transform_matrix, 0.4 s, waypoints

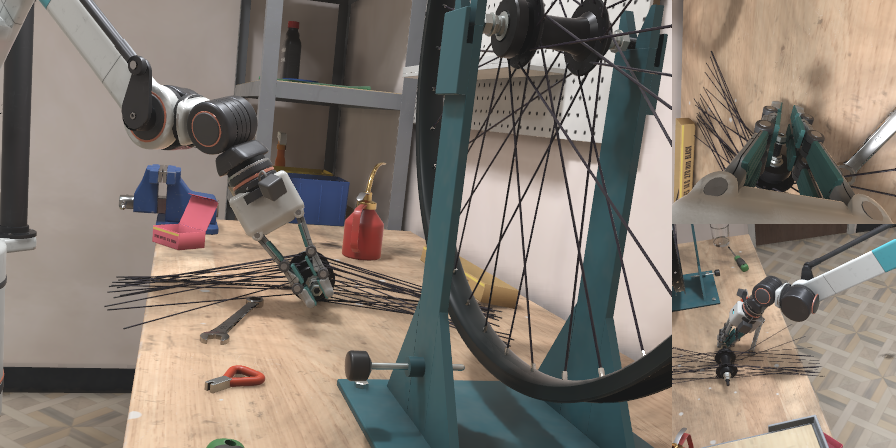R 790 113 41, 54 21 -81, -63 -53 -56, 14. Camera 1302 -673 275, -52 84 -15, 84 54 10
matrix: 0.556 -0.632 0.540 0.790 -0.817 -0.535 0.215 0.113 0.153 -0.560 -0.814 0.041; gripper: 0.014

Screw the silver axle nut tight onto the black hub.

matrix: 0.643 -0.765 0.033 0.795 -0.742 -0.634 -0.219 0.118 0.188 0.116 -0.975 0.042; gripper: 0.000
